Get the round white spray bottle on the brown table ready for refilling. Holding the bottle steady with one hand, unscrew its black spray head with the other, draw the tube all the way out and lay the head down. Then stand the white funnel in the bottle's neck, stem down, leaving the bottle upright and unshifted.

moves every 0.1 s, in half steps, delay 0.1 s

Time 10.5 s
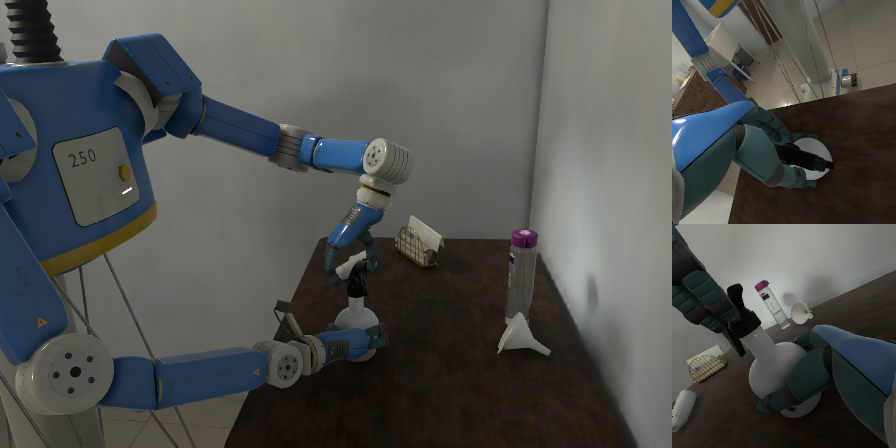C520 R505641478519529594598500480075t516503626i521595627m504591625e410601392 L505612481515599508586483548056t515489624i521418625m504418625e473565549

hold
hold
L498498500500480500500t500494500i500505500m500505500
L498498502500458500500
L494496503500442500500i500505500
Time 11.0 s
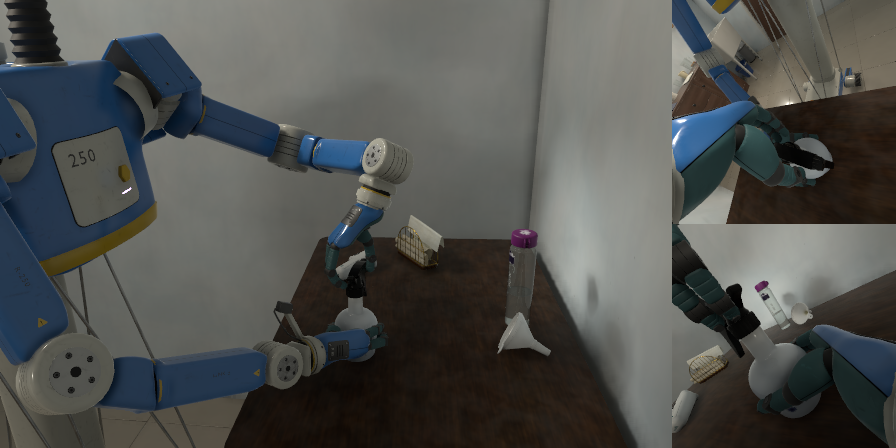C520 R505641478519529594598500480074t516502626i521593627m504590626e410601392 L506612481514598510579483558049t514485624i521421625m504421625e472566551

L492496501500436500500t501496500i500502500m500501500
L491496497500434500500t504482497i500510498m500505499
L491498497500434500500t505468492i499518496m500510497
Ri498475501m500481497 L489498494500434500500t507466491i499519496m500511498
R501506496 L491498493500432500500t509471493i499517496m500512497
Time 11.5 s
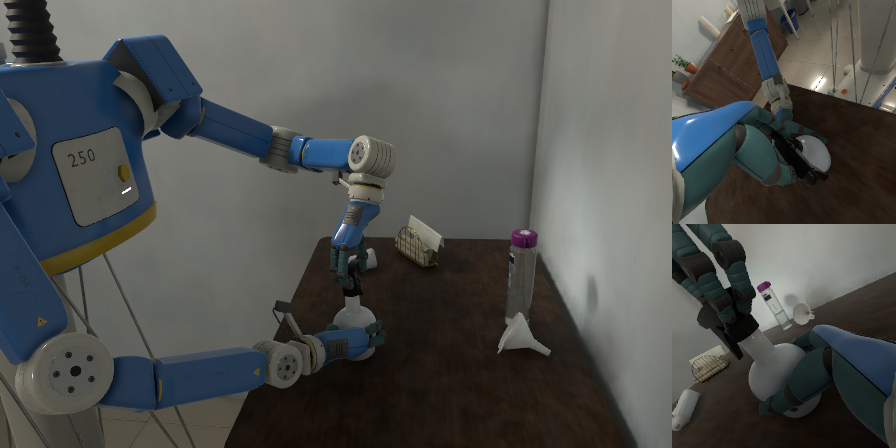C520 R505640479518529594598499482074t512502626i523593627m505590626e410600392 L504612481507598516538482591038t503478622i522427625m504422625e466568559

Rt506546496 L493496493500430500500t513481497i498512498m500510499
L495496493500426498500t515489500i498507499m500508499
L494498491500412498500t516493501i497504499m499506499
Rt507546496i497475501 L494498491500394498500t516495502i497502500m499505500
L494496489500384500500t511498501i498501500m500502500
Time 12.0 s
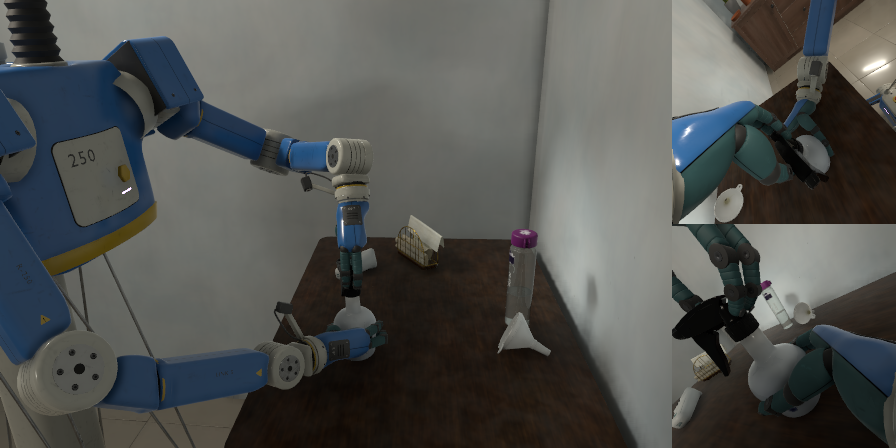C520 R505641478518529594598499482075t514501626i522593627m506589626e411600391 L502612479495598517473482595034t509476623i521428625m504426625e459571564

L493496485500380500500t506500501i499500500e480542481
L497498484502380500500t504501501i500499500e489552459
L499498484502382498500t504502500m500500499
L502498487502402498500
L500498490500422498500t503502500
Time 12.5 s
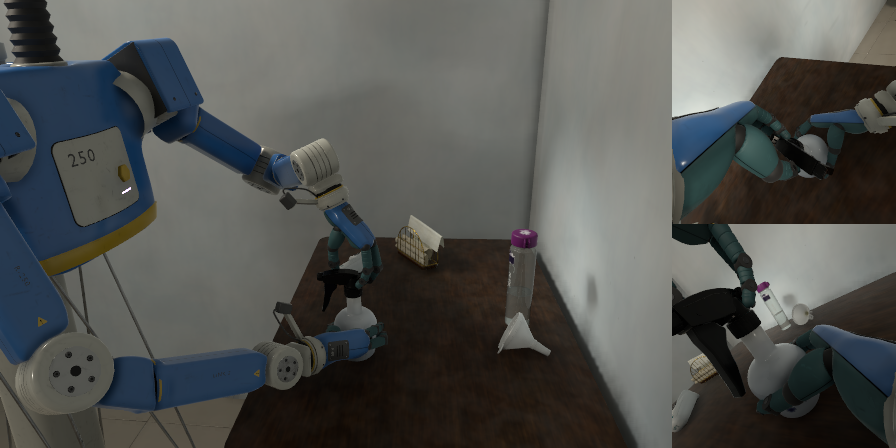C520 R505641478519529594598499481075t516501626i521594627m506589626e410601392 L502611476483598505406483531037t512478624i521426625m504425625e456582556

L501496492500444500500
L499496494502458500500i500501500m500501500
L499498496502476500500
L497496496502490500500
L497490496500502502500t503503500i500498500m500499500
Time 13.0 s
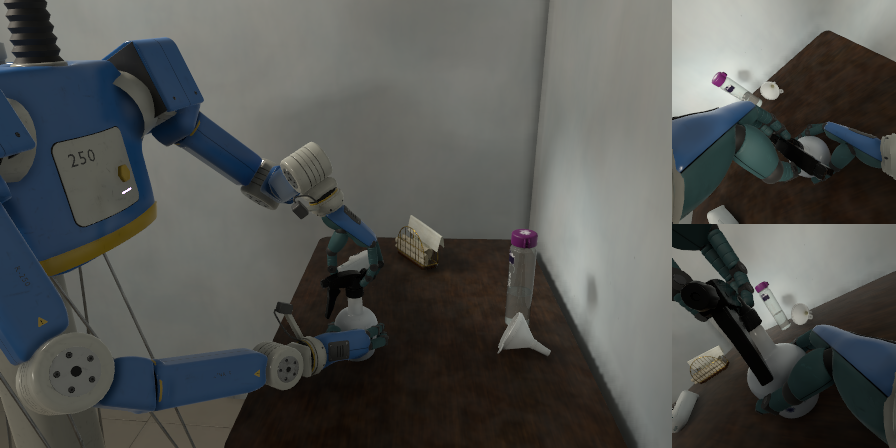C520 R505641478519528594598499481075t517501626i521594627m505589626e410600392 L503611475483599500401483500038t512479624i521426625m504425625e457586549

L495480497500510500500t503507500i500494500m500495500
L498466498500516500500t503509500i500492500m500494500
Rt500546495m499482497 L498454498502520500500t501508500m500496499
L498452498502532500500m501499499
L495462497500552500500t500502501m501503499
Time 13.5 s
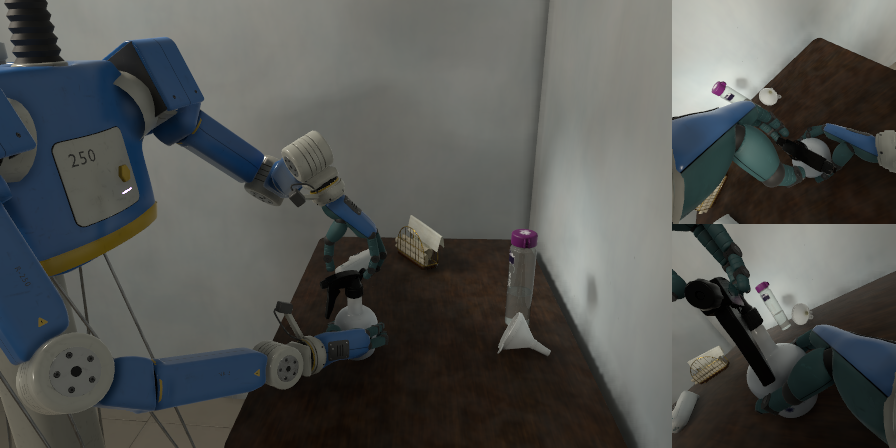C520 R505641478519529594598499480075t517502626i520594627m505589626e410601392 L503604475483598502403482514057t515488624i521418625m503415625e460582551

L496482501500580500500
L496494503500602500500
Rt500545495i500475501 L497498505500616500500
L496498503500620500500
L496498503500618500500
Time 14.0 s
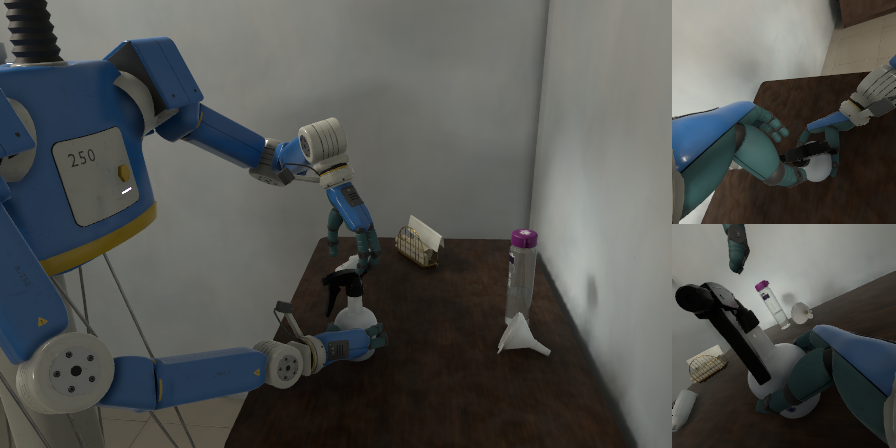C520 R505641478519529594598499480074t516502626i521593627m504589626e410601392 L502602476491598515446482582057t515489625i521418625m504417625e461573560

L496498503500618502500
L496498503500620502500
L494498503498620500500
L494498503498620500500e535488457
L495498505500618500500
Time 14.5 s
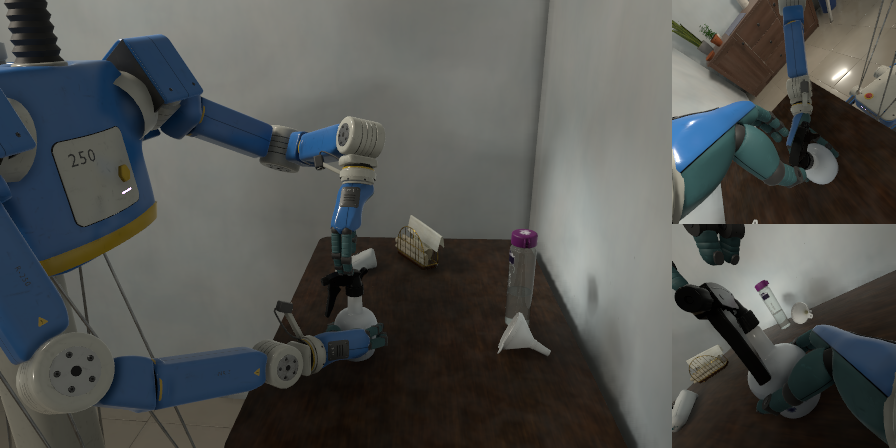C520 R505641478519529594598500480074t516502626i521593627m504589626e410601392 L502602477507599516542483589056t515489625i521418625m504417625e469567556

Rt499545496m500482498 L495496505500618500500
L495496505500618500500e547454457
L497496505500620500500e553420466
L499498508502616500500e552400473
L499498508500596500500e540412475
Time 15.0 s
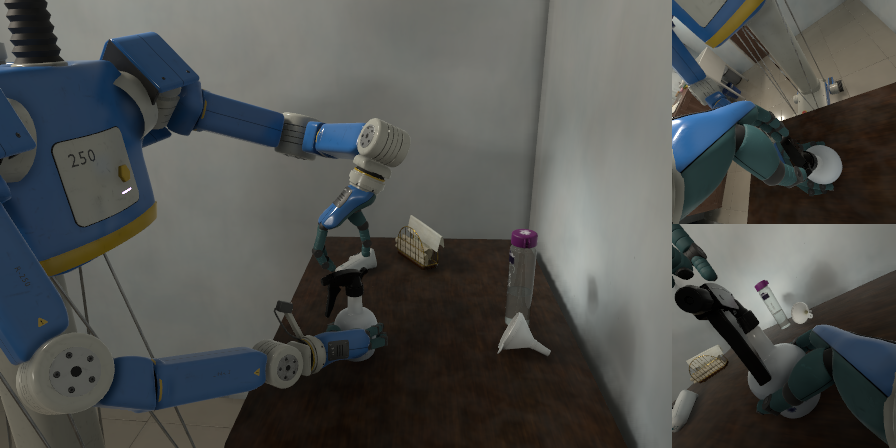C520 R505641478519529594598500480074t516502626i521593627m504589626e410601392 L502602478517598502598483511056t515489625i521418625m504417625e480553546

L499498506500570500500e525442479
L498496502500538500500
hold
L498498498500504500500
hold
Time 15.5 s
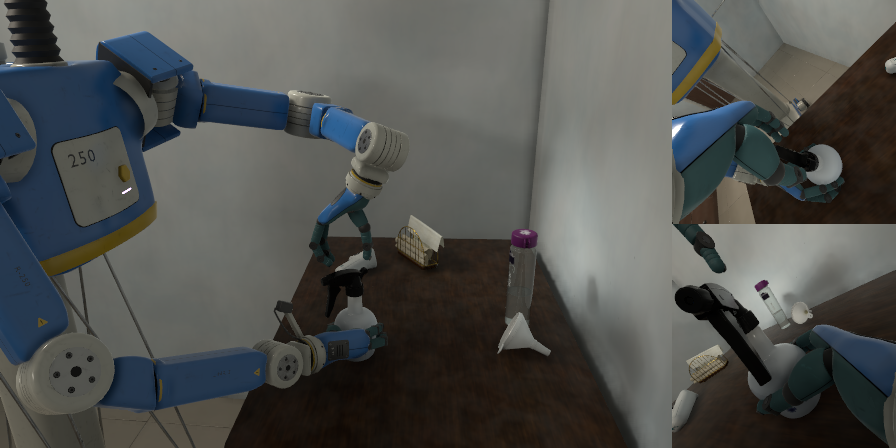C520 R505641478519529594598500480074t516502626i521593627m504589626e410601392 L502602479517599496596483478056t515489625i521418625m504417625e483545544

hold
hold
Rt499545496i500477501 L498506500
L498518500500502500500t500497499i500503500m500503500
L498534500t500490499i500507500
L498544500500504498500t500497500i500502500m500503500
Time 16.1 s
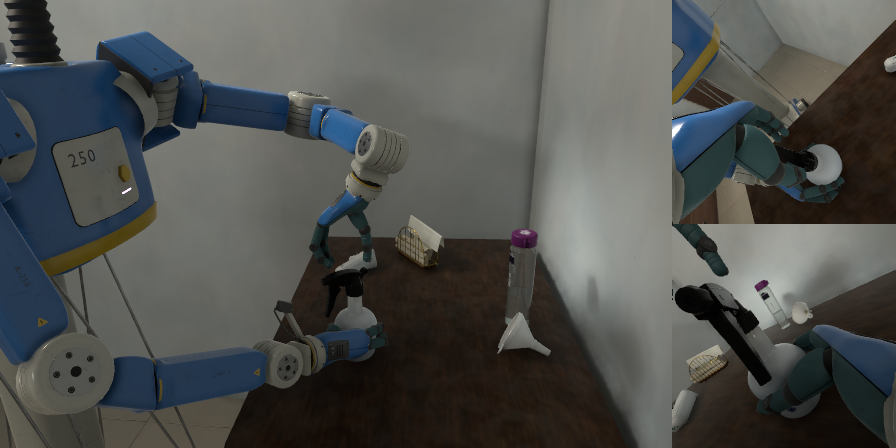C520 R505641478519529594598500480074t516502626i521593627m505589626e410601392 L502604479517599496596483477053t515487624i521420625m504419625e483547543

L498540500t501487498i500508499m500505499
L498524500500498500500t500499500i500501500m500504500
L498514498500482500500t502494500i500504500m500501500
L497506496500462500500t502502501i500498501m500501501
L497500494500438500500t502502501
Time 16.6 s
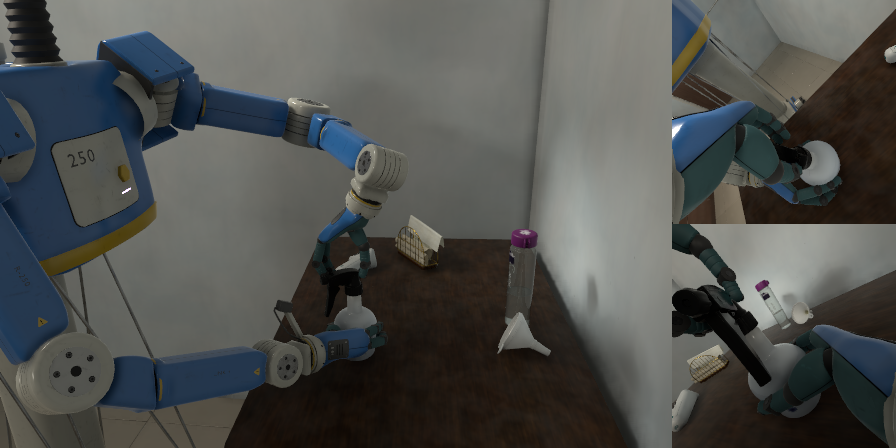C520 R505641478519529594598500481074t515502626i522593627m505589626e410601392 L502611479518598497597482483042t513481624i521426625m504423625e482550544

L497498492500418500500i500498500
L498498488500398500500t503500500m500502500
L502496487500386500500t504499500e476502549
L506496487498380500500m499502500
L508496488498378500500t505498500
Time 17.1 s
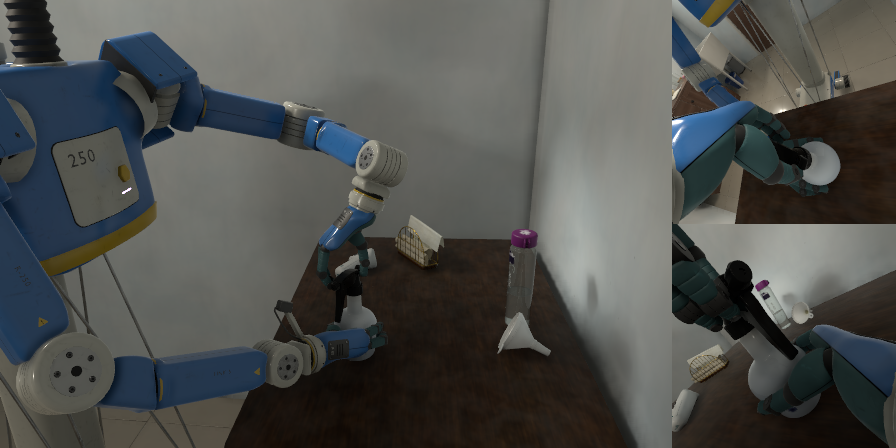C520 R505641478519529594598500481074t515502626i522593627m505589626e410601392 L502611477515598511581481556046t513484624i521424625m504424626e477552554

L508498490498378500500
L511498492498378500500m500501499
L511496494498380500500t504498500
L513496496498376500500
L512496498498378498500
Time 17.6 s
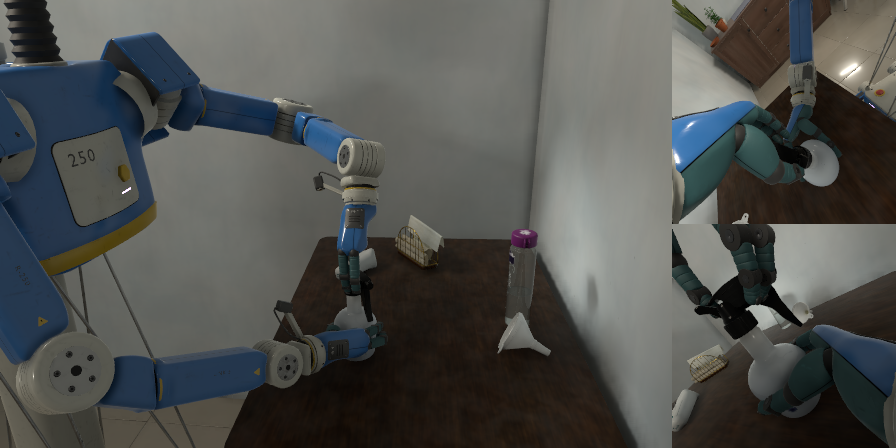C520 R505641478519529594598500481074t514502626i522593627m505589626e410601392 L505611475499598518494482598045t515484624i521424625m504424625e470551564

L513496502498378498500t503498500
L511496504500378498500t503497500
Rt502545496i499478501 L511496506500378498500
L509496507500378498500t502497500
L508496509498380498500
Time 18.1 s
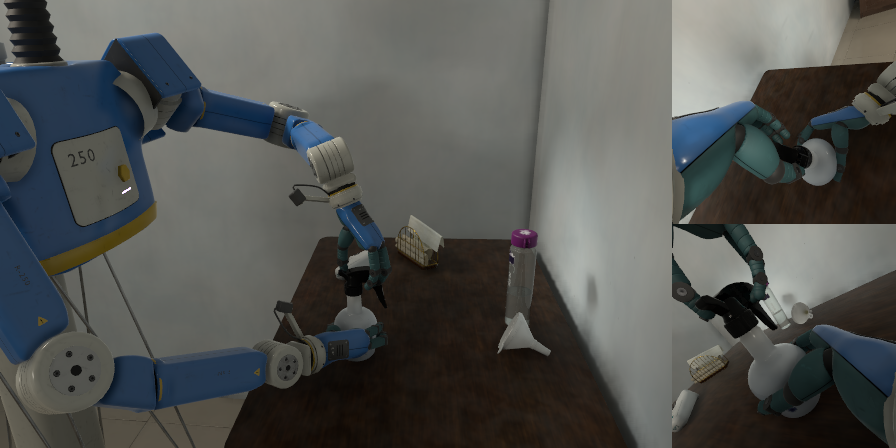C520 R505641478519529594598500480074t515502626i521593627m505589626e410600392 L507611476484598509413482546045t516483625i521424625m504424625e469557563

L504496511500390498500e513536457
L502496510500404498500
L499496506502430498500
L499496504502450498500t502496499m500500501
L498496502502466498500
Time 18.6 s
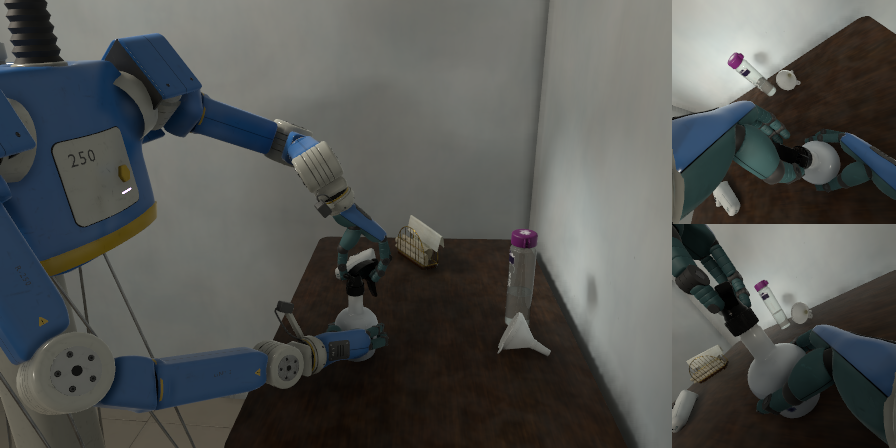C520 R506641478519529594598500481075t516502626i521593627m505590626e410600392 L508611478483598495405482474045t515484625i521424625m504424625e471564555

L500494502500474500500
L500488500500490500500t503496500m500501499
L500480500502504500500t503496500
L500464498502512498500
L500450498500516498500t503496500
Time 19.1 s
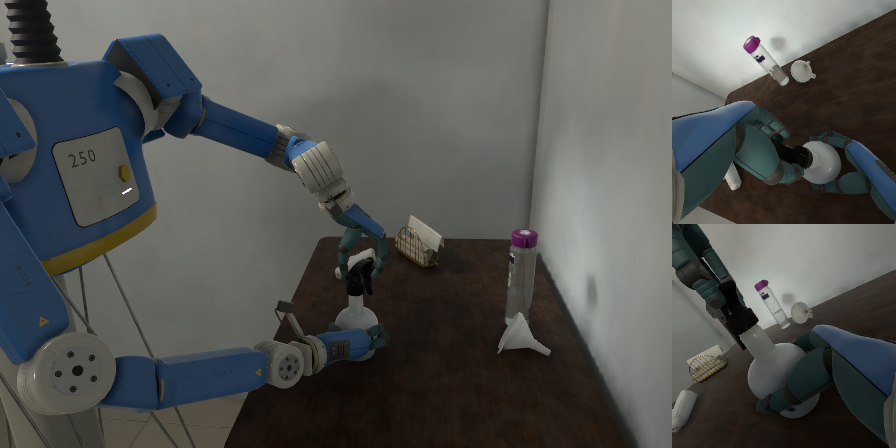C520 R506641478518529594598500481075t516502626i521594627m505590626e410600392 L508610479484598493410482460045t515483624i521424625m504423626e471566553

Rt499545496 L498450498500530500500
L498466498500548500500t499501500
L498482498500574500500t498503500e489462544
L496492499500596500500e483456554
L495496497500608500500e481456552
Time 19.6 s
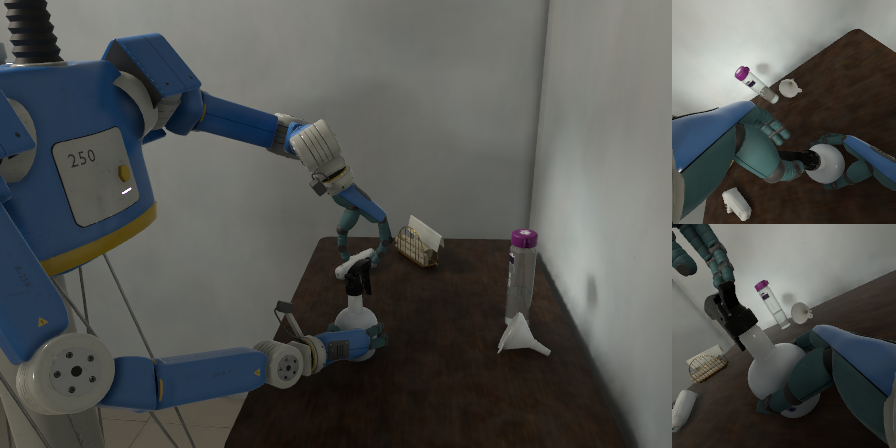C520 R505641478519529594598500480075t516502626i521593627m505590626e410601392 L508602479483599500401483501042t516481624i521424625m504424625e470556562

L493498497500610500500t499501500
L495498497500610500500
L496498499500610502500
L495498497500610502500
L494498499500610500500
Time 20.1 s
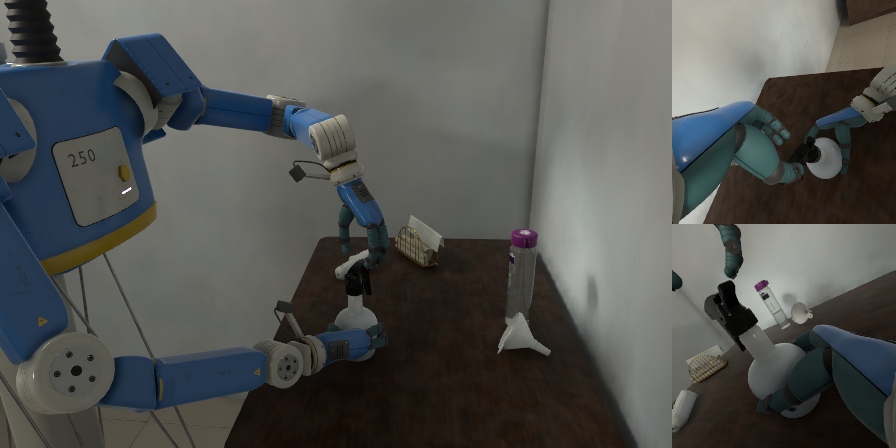C520 R505641478519529594598500480075t515502626i521593627m505590626e410601392 L507601479490598515443482580043t515482624i521424625m504424625e468548568

L494498499500612500500
L494498499500612500500
L494498499500610500500
L492498499500612500500
L492496499500610500500
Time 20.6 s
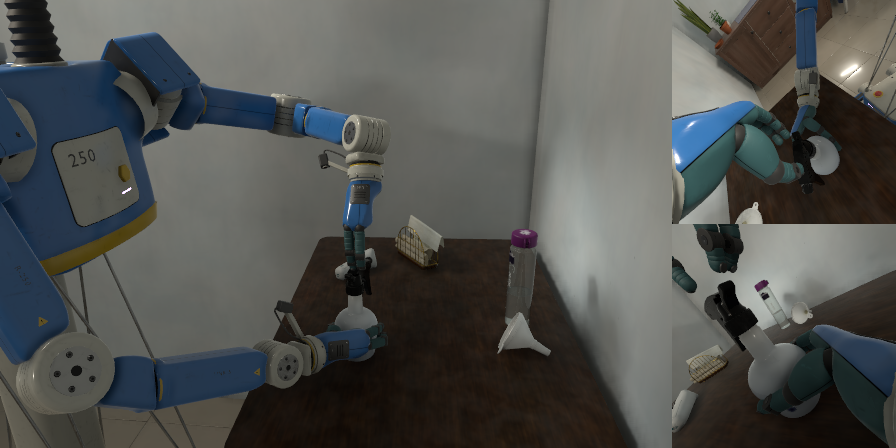C520 R505641478519529594598500480075t516502626i521593627m505590626e410601392 L507602479506598517531482593043t515482624i521424625m504424625e473549561

L494496501500612500500
L496496501500612500500
L496498501500612500500
L494498501502610500500
L494498503502608500500e526474453
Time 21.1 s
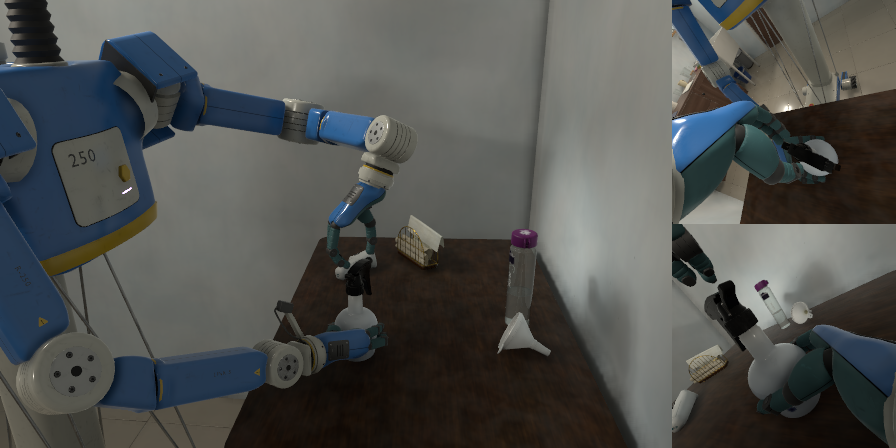C520 R505641478519529594598500480075t516502626i521593627m505590626e410601392 L506601479517599504594483528043t515482624i521424625m504424625e481550547

L496496503500588500500e524456465
L498496502500566500500e520450476
L498498500500536500500
hold
L498498500500502498500
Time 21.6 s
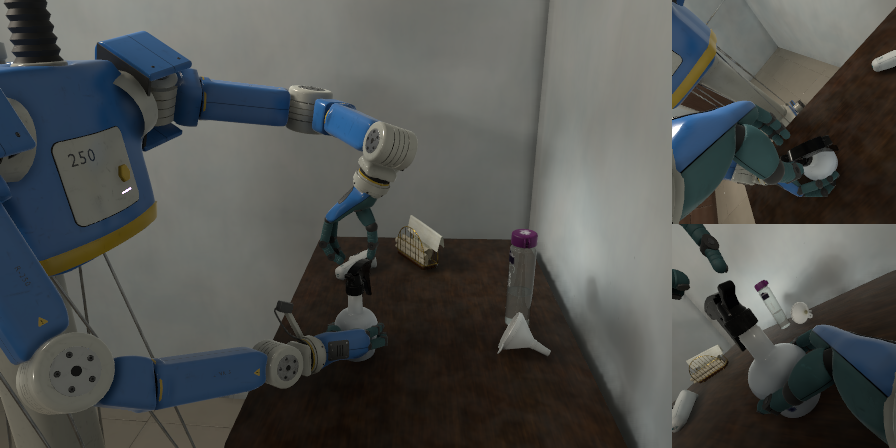C520 R505641478519529594598500480074t516502626i521593627m505590626e410601392 L506601479516599495594483471043t515482624i521424625m504424625e484542542

hold
hold
hold
Rt498545495i500479501 L500508498500502502500
L500518500500506502500
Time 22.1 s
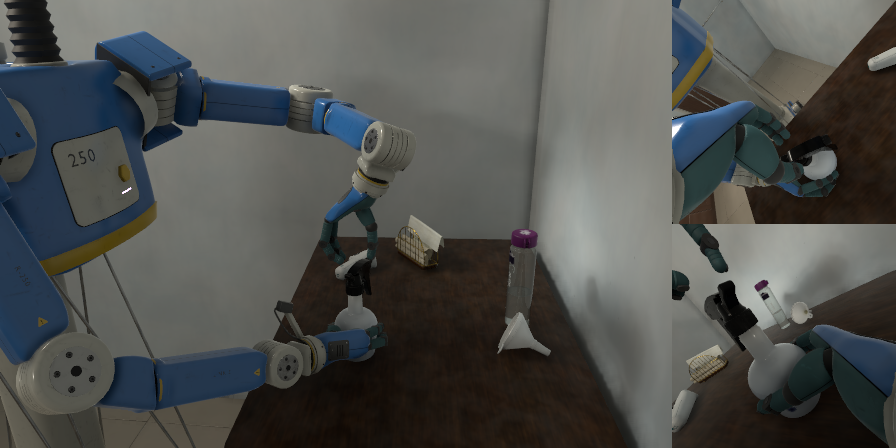C520 R505641478519529594598500480074t515502626i521593627m505590626e410601392 L506602479517598495594482471043t515482624i521424625m504424625e484542542

L500534500502508500500t500492500i500505500m500502500
L500540500502506500500t500497500i500503500m500503500
L500536500500504500500t501489498i500507499m500504499
L500522500t500497500i500504500m500504500
L498510500i500504500m500504500
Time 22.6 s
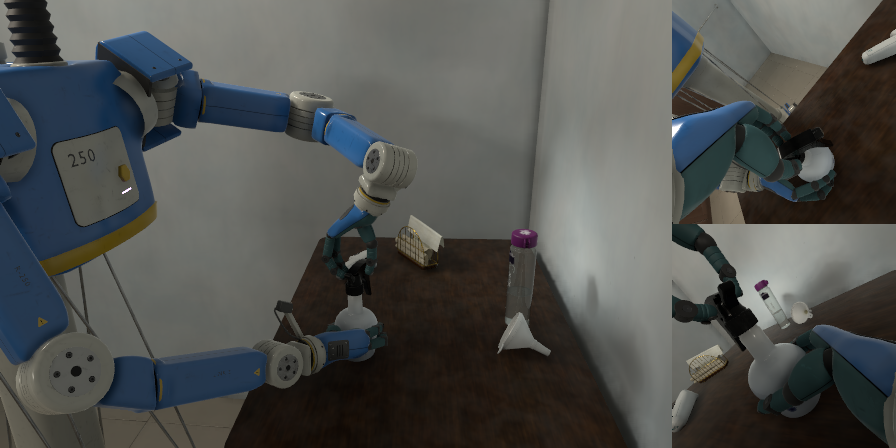C520 R505641478519529594598500480074t515502626i522593627m505590626e410601392 L506610480516599494593483466030t516474623i521430625m504428624e484546541

Lt499500501i500503501m500503501
Lt500498500i500504500m500504500
Lt500497500i500505500m500504500
Lt500496500i500505500m500505500
Li500505500m500499500
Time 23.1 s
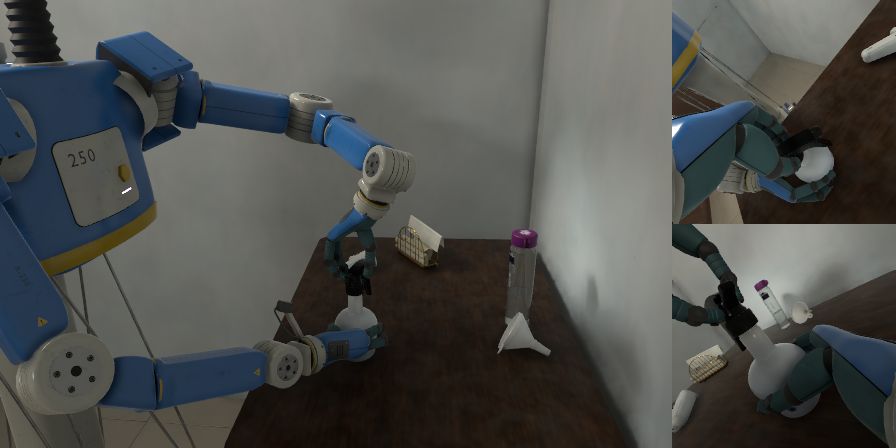C520 R505641478519529594598500480074t515502626i521593627m505590626e410601392 L506611480516599494593483466023t515472624i521436625m504433625e484547541

Lt500497500i500505500
Lt500497500i500505500
Lt500496500i500501500
Lt500496499i500505499m500502500
Lt501484495i499513495m500506498
Lt503474489i499521491m500510496
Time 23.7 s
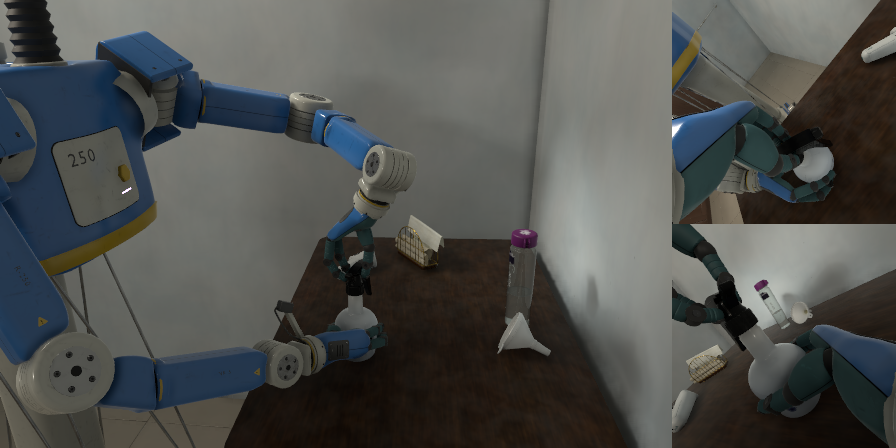C520 R505641478519529594598500480074t515503626i522593627m505590626e410601392 L506611480516599494593483466017t515468624i521439626m504433625e484547541

Lt503471487i499522490m500510496
L500496498500496500500t504471487i499522490
L498496498500482500500t503474489i498520492m500508498
L498496500500464498500t502478492i495516494m500507499e496498513
L496496501502440498500t503475490i493517493m500508498
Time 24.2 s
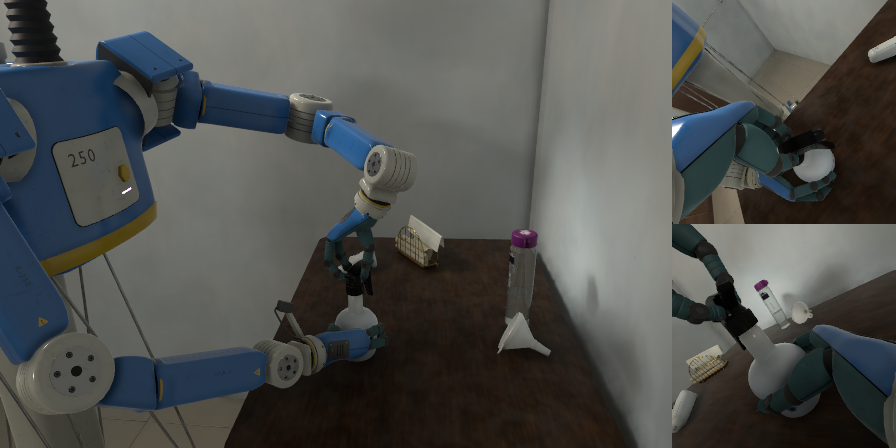C520 R505641478519529594598500480074t515503626i522593627m505590626e410601392 L506611479516599496596483477015t514467624i524441625m504433625e484547542

L494498499502418498500t505478492i496516494
L493498497500398498500t507475490i499518493m501510497
L493498497500388498500t508472488i499520491m501511496e474502559
L495498495500380498500t508470487i498520491
Rt500544496 L497498492500378498500t509470487
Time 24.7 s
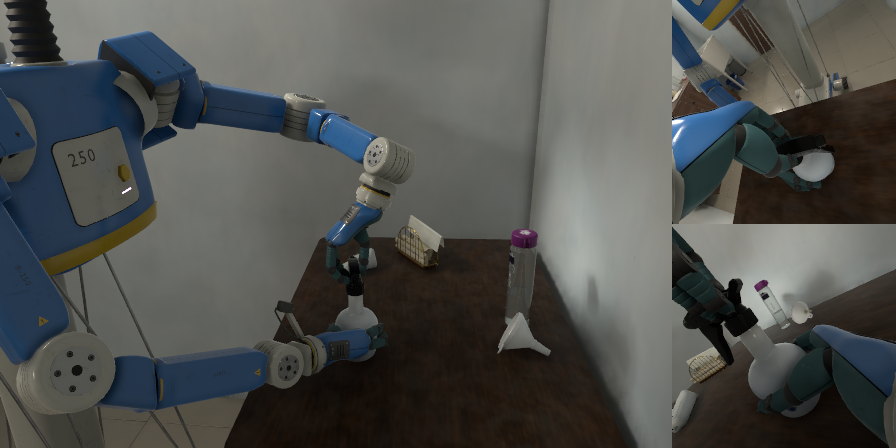C520 R506641478519529594598500480074t515503626i522594627m505590626e410600392 L505611480514599509586483548016t512468624i521441625m504433625e480548550

L499498492500378498500
L501498492502380498500e469482554
L501498494502382498500
L503498493502388498500
L503498495500406498500
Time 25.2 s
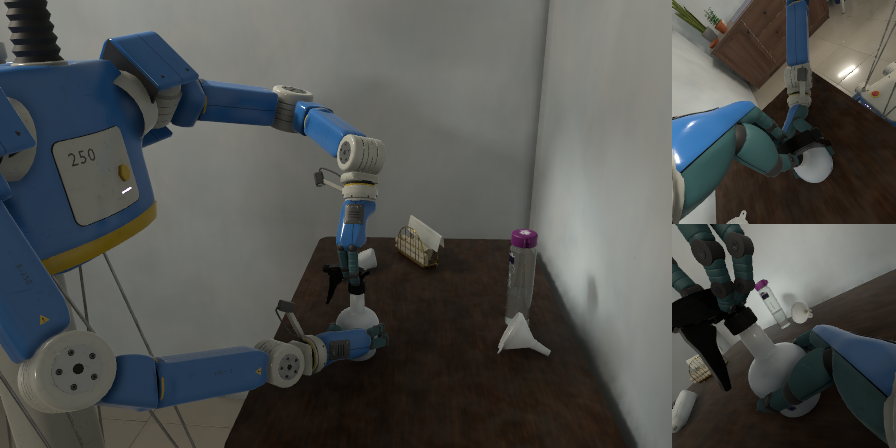C520 R506641478518529594598501481074t516503626i521594627m504591626e411600392 L504610478498598518497482598015t515468624i517441625m504435624e471544566

L502496498500426498500
L502496500502444498500i503522491m500506498
L502496500502456498500
L500496500502472500500t502471487i499523490
L496494499
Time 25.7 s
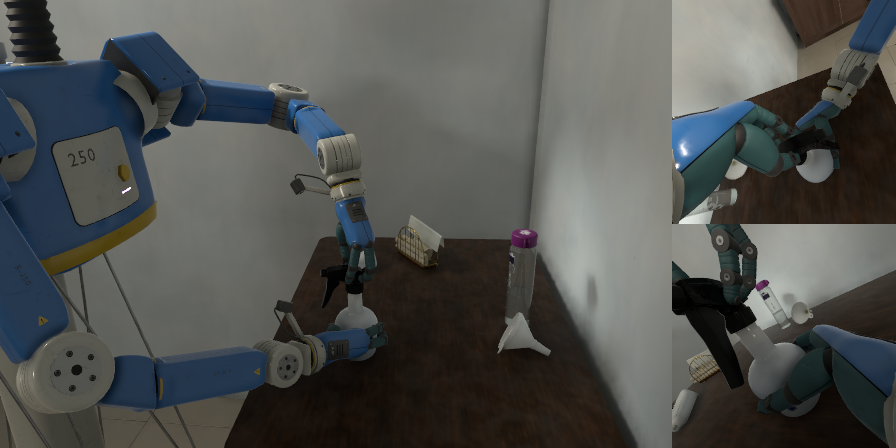C520 R505641478519529594598500480074t515503626i522594627m505591627e410600392 L504610477492598515453483586013t517467624i531444625m504434625e469544568

L496490499500496500500t503475490i489516493
L498486498t504479492i489513494m500507498
L498488498t505480492i491515493
Li496516493
L498496500
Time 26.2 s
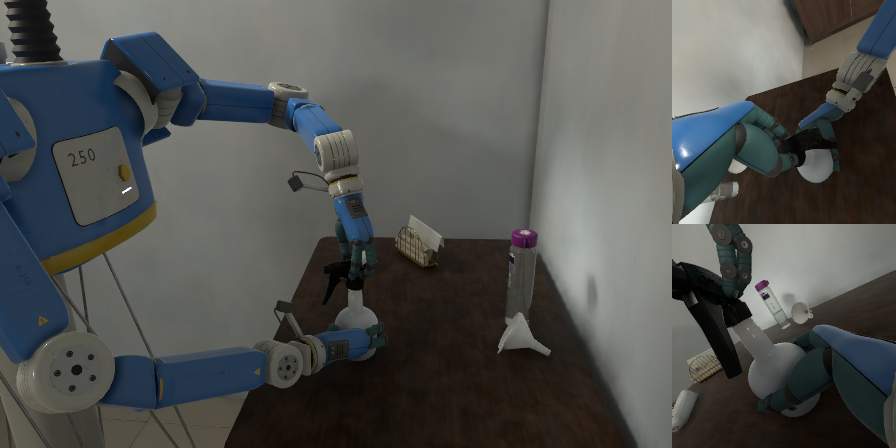C520 R505641478519529594598500480074t515503626i522594627m505591627e410600392 L504608477491599515451483586015t515467624i522440626m503435625e469543568

hold
hold
hold
hold
L498490498
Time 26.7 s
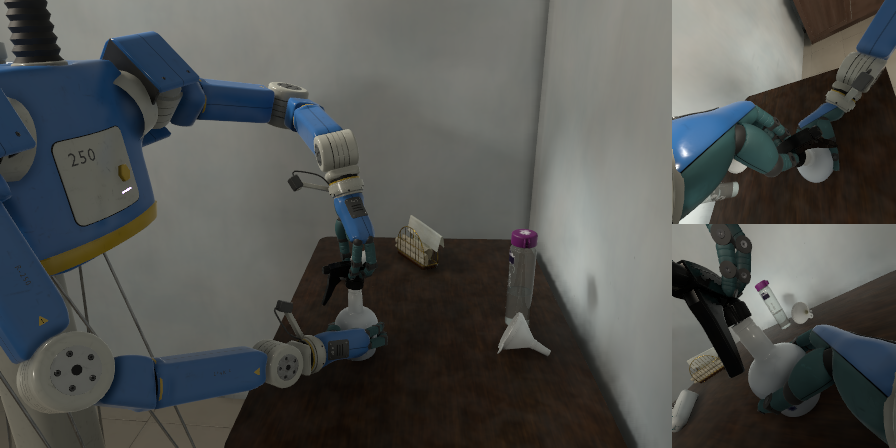C520 R505641478519529594598500480074t515503626i522594627m505591627e410600392 L504608477491599515451483586014t516467624i523440626m503435625e469543568

L498482498502502500500
L498462498502504500500
L498442498500506500500
L498416498500508500500
L498398498500512500500
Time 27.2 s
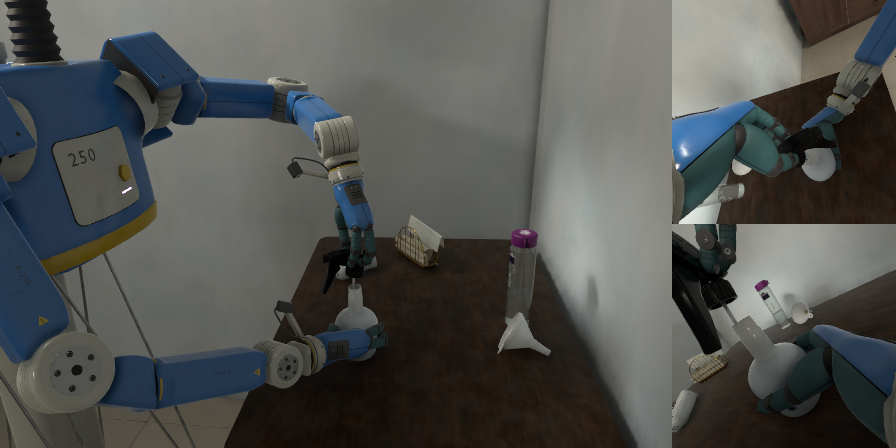C520 R505641478519529594598500480074t515503626i522594627m505591627e410600392 L504600477492598515454483587015t516467624i523440626m503435625e470540569

L500382498500512500500
L498374498500514502500
Re502502502 L500374498502514502500i497518492m501504498e507444493
L502380502504514499500
L517412513509514494500t504480493
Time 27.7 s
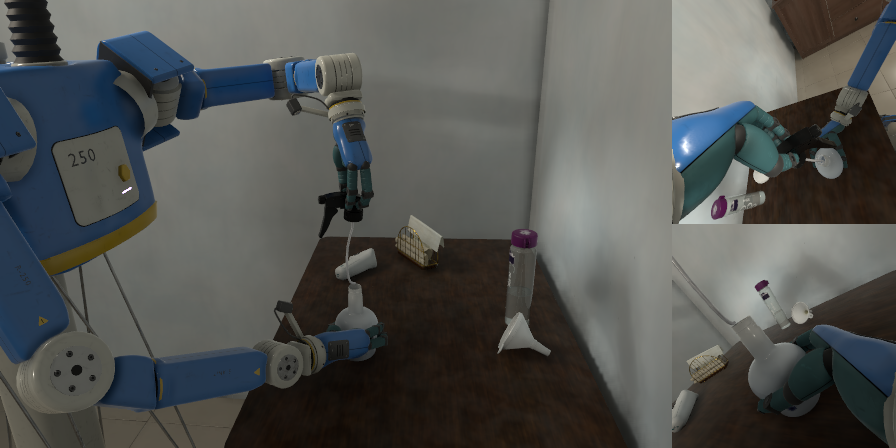C520 R505641478519529594598500480074t515503626i522594627m505591627e410601392 L504568478494598517465482592014t516467623i520440626m504436624e471525568

L531450527515516491500i500518493m501503499
L551500546522520486500
L565536562527522481500
L575562572532522476500
L575570572532520476500t503477491i498520491m500504499
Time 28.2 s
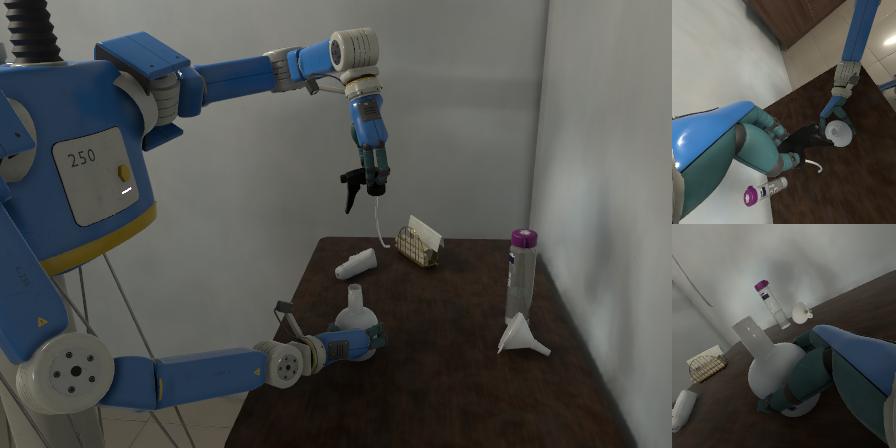C520 R505641478519529594598500480074t515503626i522594627m505591627e410601392 L519569491511593535477468592014t517467624i521440626m505436624e471524568

L573574569532520476500t503474489i498522490
Rt501543496i499478502 L568578565532520476500t504471487i499524489m500506498
L563586560530520476500i503524490m500504499
L561596558530520476500t503472488i503523490m500506498e502530498
L561606558530520476500i501524489
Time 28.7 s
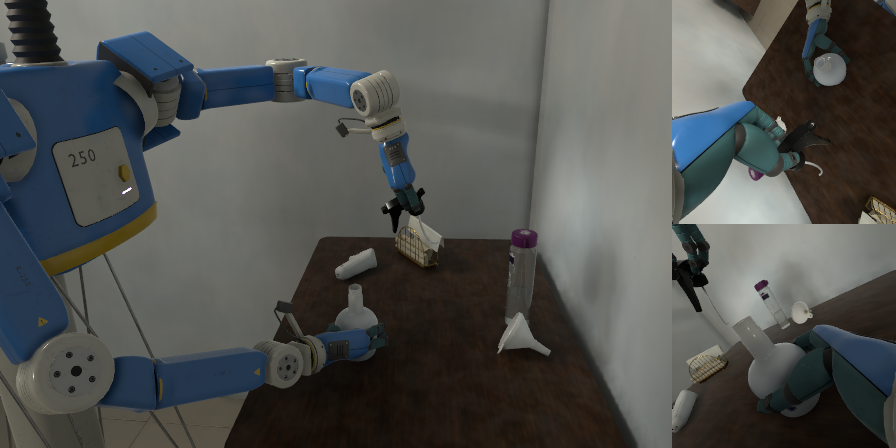C520 R505641478519529594598500480075t516503626i522595627m505590627e410601392 L537589508535576554484448584013t518466623i515439625m504438624e471530568

L559608559532520476500
L557612559532522476500t501473488i503524490
L559612557530522476500
L554610554528520477500
L546606545525516479500
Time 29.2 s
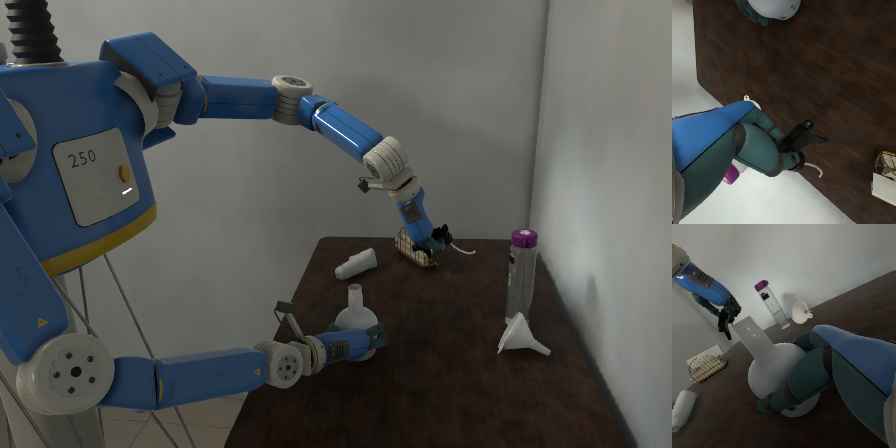C520 R505641478519529594598500480075t516503626i522595627m505590627e410601392 L553616523558552563486430570012t517466623i515439625m504439624e472543565

L532606533518514485500
L522598521510508490500t500473489
L510588508505504495500
L502572500
L497554496
